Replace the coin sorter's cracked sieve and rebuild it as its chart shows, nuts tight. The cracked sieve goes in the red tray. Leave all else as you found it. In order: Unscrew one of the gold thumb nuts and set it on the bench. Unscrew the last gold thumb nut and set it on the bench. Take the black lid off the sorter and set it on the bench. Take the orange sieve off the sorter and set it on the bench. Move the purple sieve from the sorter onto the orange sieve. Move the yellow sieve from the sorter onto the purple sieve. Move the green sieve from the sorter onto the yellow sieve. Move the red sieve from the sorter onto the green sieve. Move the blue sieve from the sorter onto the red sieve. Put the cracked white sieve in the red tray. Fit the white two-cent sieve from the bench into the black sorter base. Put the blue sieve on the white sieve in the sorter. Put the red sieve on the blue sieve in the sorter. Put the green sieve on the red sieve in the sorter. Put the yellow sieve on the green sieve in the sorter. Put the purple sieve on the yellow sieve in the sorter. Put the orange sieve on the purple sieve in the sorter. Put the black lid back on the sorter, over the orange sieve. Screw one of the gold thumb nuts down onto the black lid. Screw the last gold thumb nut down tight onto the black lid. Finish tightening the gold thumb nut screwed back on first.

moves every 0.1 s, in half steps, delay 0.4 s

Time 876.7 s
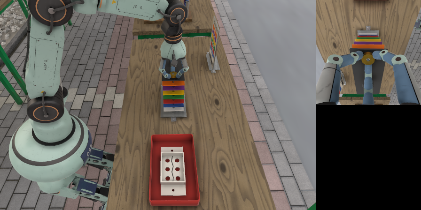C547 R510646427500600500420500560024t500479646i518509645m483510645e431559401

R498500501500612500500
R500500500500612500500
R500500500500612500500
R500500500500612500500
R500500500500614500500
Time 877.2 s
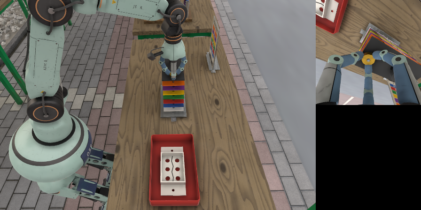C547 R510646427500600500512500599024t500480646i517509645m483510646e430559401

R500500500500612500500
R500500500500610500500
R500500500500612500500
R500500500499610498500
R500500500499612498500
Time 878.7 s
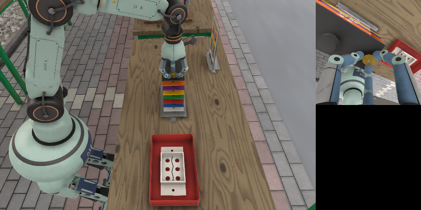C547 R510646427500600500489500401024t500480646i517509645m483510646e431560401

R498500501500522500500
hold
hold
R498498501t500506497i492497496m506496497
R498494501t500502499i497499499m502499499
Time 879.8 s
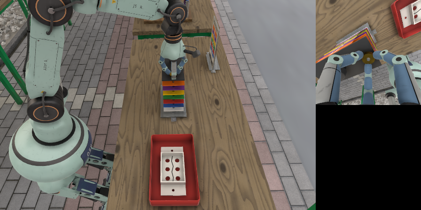C547 R510645427500600500414500449025t500479646i518510646m483510646e430559401

R503468593500410500500i503502500m497502500
R505486605500406500500
R505504607501406502500i501501500m499501500
R503518606501404502500
R505532605500404500500
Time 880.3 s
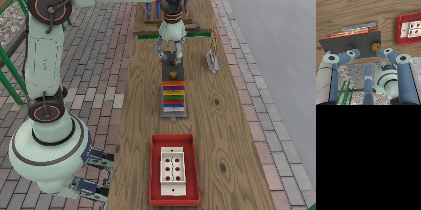C547 R510630436500600500443500417044t500469647i526515646m474515646e430559402

R504542601502404499500
R504552595502406501500
R502560589500406500500
R503568585500404500500
R503574579502404499500
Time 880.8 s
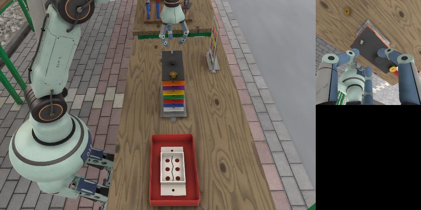C547 R511632465500600499530499405047t500468647i527516646m473516646e440566415

R504584570502404501500
R504588560502406499500
R503598551502404499500
R502598541500406500500
R502602533500404500500
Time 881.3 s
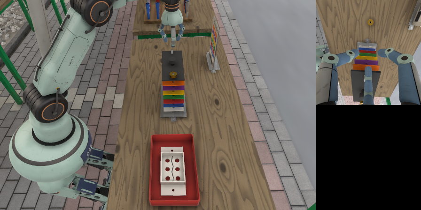C547 R512649489500600499593500464047t500468647i528516646m473516646e448578431

R501600523502408499500
R500590513502420499500
R500576506500434500500
R499560502500458500500
R500542500500484500500
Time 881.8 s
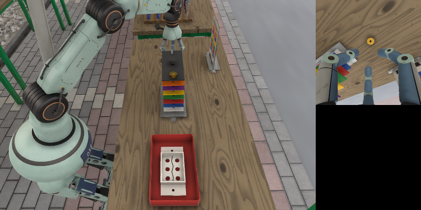C547 R512675502500600499586501551047t500468647i528516646m473516646e454591442

R500522500
R500508500
hold
hold
R502508499t500506499i496498500m504498500
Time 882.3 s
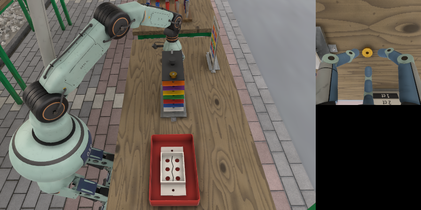C547 R512694504500600500551500586047t500468647i528516646m473516646e457598445

R502516499
R501524498t500506500i496498500m504498500
R501530496t500504500i496498500m504498500
R503528497t500504500i496498500m504498500
R504520499t500505500i496498500m504498500
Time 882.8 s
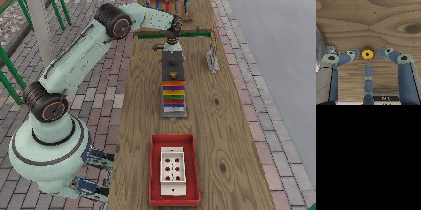C547 R512696504500600500551500586043t500471647i526515646m474515646e457599446

R502510499t500505500i496498500m504498500
Rt500505500i496497500m504497500
R499500498t500505500i496497500m504497500
Rt500501500i500499500m500499500
Rt500504498i495497497m505497497
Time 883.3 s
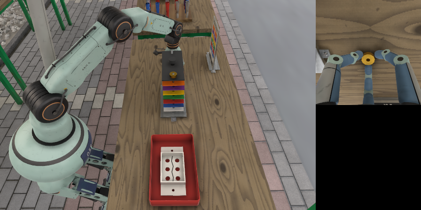C547 R513703503500600500552500586030t500479647i520512646m480512646e459602446

Rt500507496i490495495m510494495
Rt500510495i487493494m513492493
Ri489494495
hold
hold
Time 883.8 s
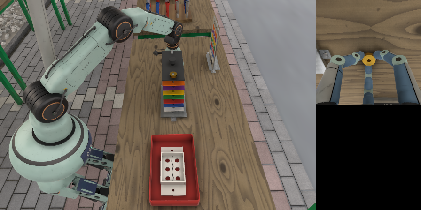C547 R513703503500600500552500586025t500481647i518510646m482511646e459602446

R501484502m512493494
R500462500
R500436500
R498416501
R498400501
R500398500500496500500
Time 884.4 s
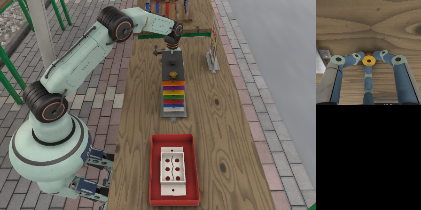C547 R513702503500600500552500586023t500482646i517510646m482511646e459602446

R499414498500482500500
R499428496500464500500
R499430490500438500500
R499428482498414501500
R499426469498402501500
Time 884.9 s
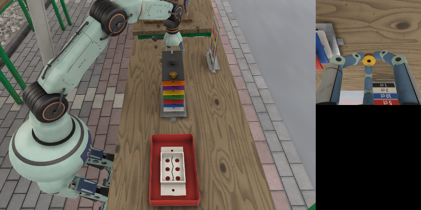C547 R513679503500600500551500586023t500482646i517510646m482511646e455593443

R498426461498400501500
R496430453498398501500i489495495m512492494
R494436447501396502500
R495440441501396502500
R497446436498398501500
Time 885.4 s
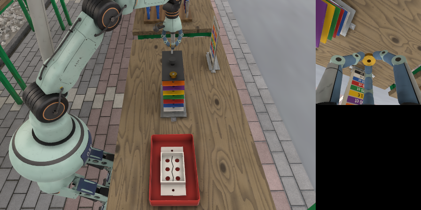C547 R513659499500600500489500599023t500482646i517510646m482511646e451585438

R494452433498398501500
R495462428498400501500
R494480433500408500500
R496500447500426500500
R498516467498448501500
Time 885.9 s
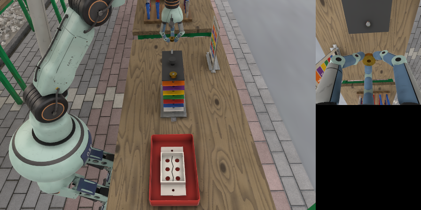C547 R512641484500600500412500548023t500482646i517510646m482511646e446575427

R500522487498468501500
R499514498500484500500
hold
R500500500
hold
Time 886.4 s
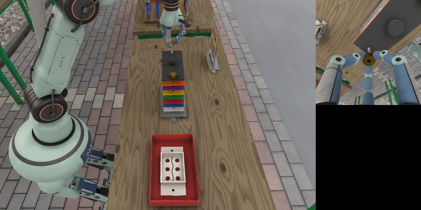C547 R510638469500600500403500476023t500482646i517510646m482510646e441568417

hold
R502502499
R504506499
R504510499
R502510499
R502510499
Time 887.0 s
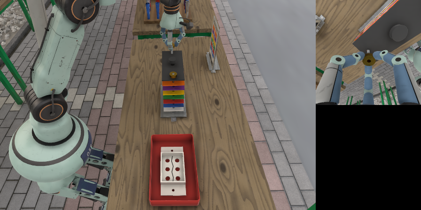C547 R510640468500600500405500469023t500482646i517510646m482510646e441568417

R500510500
R500512500
R500512500
R500510500
R500508500i489495495m513493494
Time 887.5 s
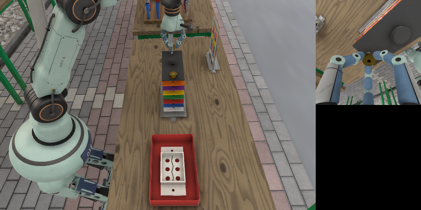C547 R511642468500600500405500469023t500482646i517510646m482510646e442568417

R500506500
hold
hold
hold
R500498500500544500500
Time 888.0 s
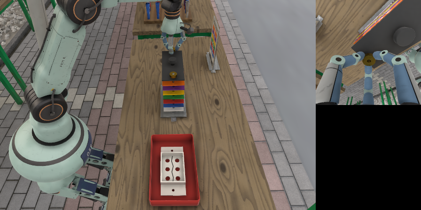C547 R511645468500600500405500469023t500482646i517510646m482511646e442568417

R500498500500590500500
R500500500500608500500
R500500500500608500500
R500498500500608500500
R501498502500608500500
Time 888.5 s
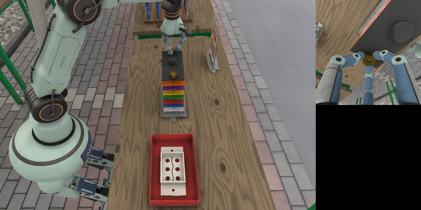C547 R511646468500600500400500491023t500483646i517510646m482511646e442568417

R501498502500608500500t500508497i487496495
R501498502500610500500
R501498502500608500500
R501500502499608498500
R501500502499608498500i486497494m510491494
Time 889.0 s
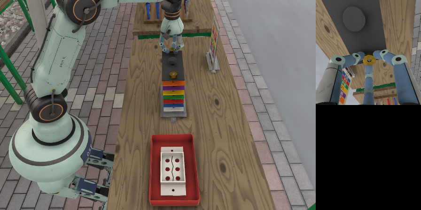C547 R511646468500600500440500580023t500482646i519510646m483512646e442568417

R501498502502610499500
R502498501502608499500
R502498501500608500500
R502498501500608500500
R502498501502610499500
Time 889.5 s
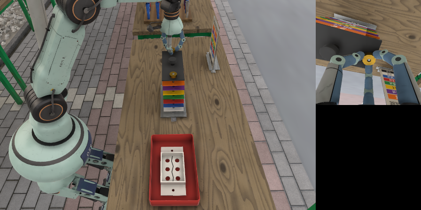C547 R510646468500600500538500593023t500482647i518509646m483510646e441568417

R502498501501608498500
R504498499499610498500i487499494
R504498499500610500500
R502498499500608500500
R501498498499610498500
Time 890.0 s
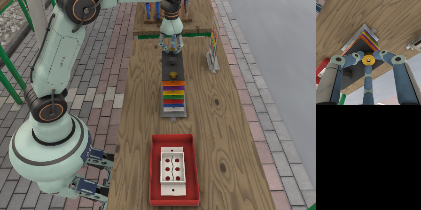C547 R510646468500600500599500517023t500481647i518509646m482510646e442568417

R501498498499608498500
R501498498502608499500t500510495i488497495m512494494
R501498498502608499500
R499498498500610500500
R499498496498608501500
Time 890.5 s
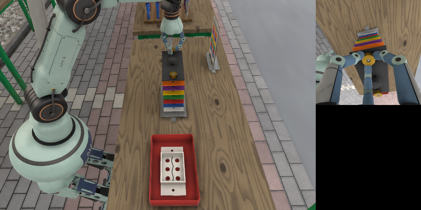C547 R511646469500600500565500424023t500481647i517510646m482509646e442568418

R499498496498608501500
R498498499499602498500
R498496499499564498500
hold
hold
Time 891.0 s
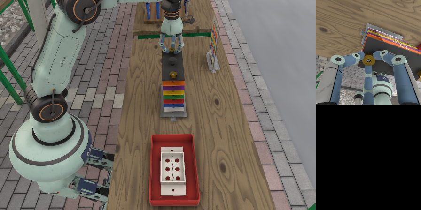C547 R511646469500600500469500405023t500482646i517510646m482510646e442568417

hold
R500500500500500500500
hold
R498498499
hold
R500500500
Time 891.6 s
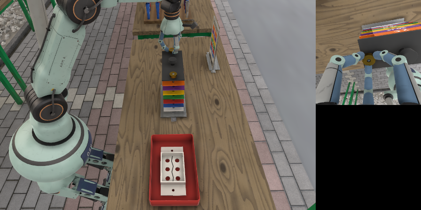C547 R511646469501600500436500423023t500482646i517510646m482510646e441568417

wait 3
R498498499500498500500t500506498i492497497m509495496
R496496499500490500500t500502499i498499499m503498499
R496496499500452500500t500499500i501501500m499501500
R498498499498410501500t500497500i503502500m497502500
R498498499498392501500t500494500i504503500m495503500
R498500501501386502500t500493499i505503500m495503500
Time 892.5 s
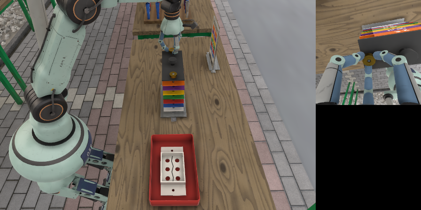C547 R511646469500600500436500423023t500482646i517511646m482511646e442568417

R500500500501388502500i504502500m497502500
R502500499500388500500t500497500
R500500500500388500500i501500500
R500500500500386500500
R500500500500388500500
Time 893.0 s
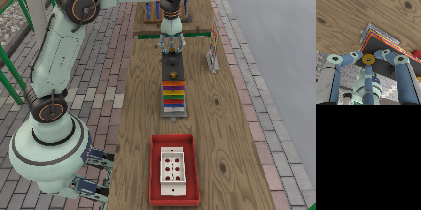C547 R510645468500600500507500400034t500475646i521513646m477513646e441568417

R500500500500388500500
R500500500500388500500
R500500500498388501500
R500500500498388501500
R500500500500388500500
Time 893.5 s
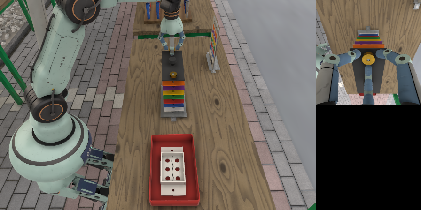C547 R510645468500600500590500457039t500472646i524514646m476514646e441568417

R500500500500388500500
R500500500500386500500
R500500500498386501500
R500500500498390501500
R500500500500388500500
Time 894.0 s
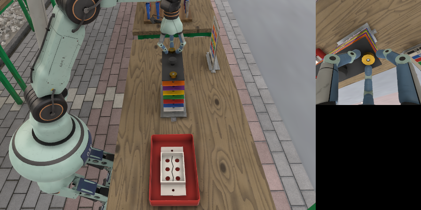C547 R510645468500600500582500557039t500472646i524514646m476514646e441568417

R500500500500390500500
R500500500500388500500
R500500500498388501500
R500500500498386501500
R500500500500390500500
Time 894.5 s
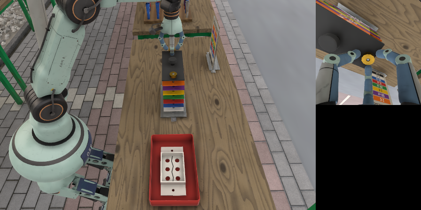C547 R510645468500600500491500600039t500472646i524514646m476514646e441568417

R500500500500390500500
R500500500500390500500
R500502500500386500500
R500500500500396500500
R500500500500434500500
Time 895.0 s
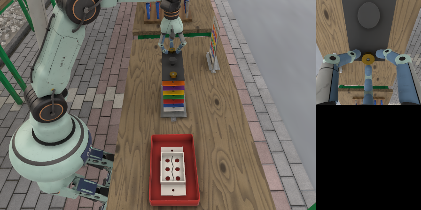C547 R510645468500600500409500541039t500472646i524514646m476514646e441568417

R500500500
R500500500500496500500
hold
hold
R500500500500502500500t500505500i496497500m504497500
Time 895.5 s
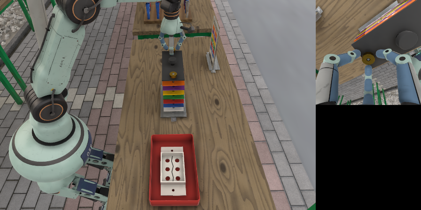C547 R510645468500600500411500454039t500472646i524514646m476514646e441568417

R500500500500504500500t500511500i491494500m510494500
R500500500500506500500t500507500i495497500m505497500
Rt500504499i495497498m505497498
R500500500500504500500t500506497i492496496m507496496
R500500500500512500500t500509495i489494494m511494494
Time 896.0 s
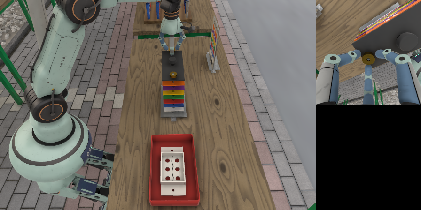C547 R510645468500600500412500453035t500475646i522513646m478513646e441568417

R500500500500548500500t500508496
R499500498500588500500t500509496i488493495m510494495
R499500498500608500500
R500498500500612500500i489494495
R500498500500612500500
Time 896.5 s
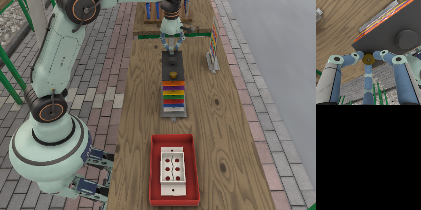C547 R511646469500600500407500462024t500480646i518510646m483510645e441568417

R500500500500612500500
R498500501500612500500
R498498501500612500500
R498498501500612500500
R500500500500612500500
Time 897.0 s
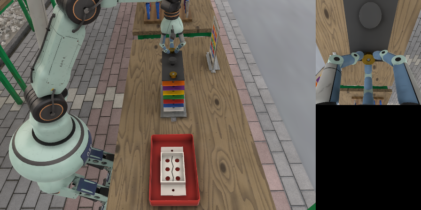C547 R511646468500600500419500558023t500480646i517510646m483509645e441568417

R500500500502612499500
R498500501502612499500
R498500501500612500500
R500500500500610500500
R500500500500612500500
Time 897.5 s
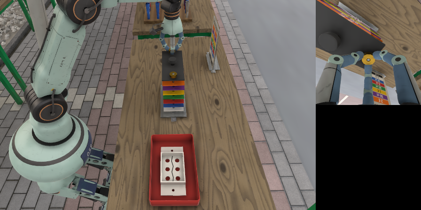C547 R511646468500600500509500600023t500480646i517510646m483509645e442568418

R498498501500614500500
R500500500500612500500
R500500500500610500500
R500500500500612500500
R500500500500612500500
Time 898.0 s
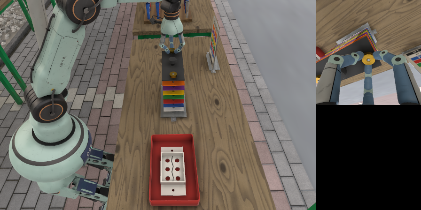C547 R511646468500600500591500541023t500480646i517510646m483509645e441568417

R500500500499610498500
R500500500499612498500
R500498500500612500500
R500500500502612499500
R500500500500612500500
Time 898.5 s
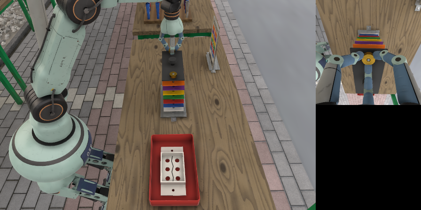C547 R510646468500600500582500442023t500480646i517510646m483509645e442568417

R500498500500610500500
R500500500500612500500
R500500500499604498500
R500500500500564500500
R500500500500522500500i489493495m510494496
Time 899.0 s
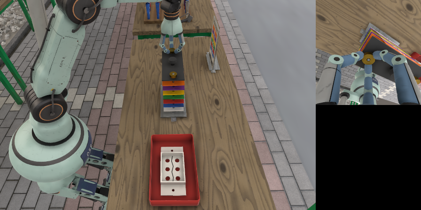C547 R510646468500600500491500400023t500480646i517510646m483509645e441568417

Rt500507497i491494495m508495497
Ri491494496
Rt500505498i493495497m506496498
Rt500502499i497498499m502499499
R500500500500490500500t500499500i501501500m499501500
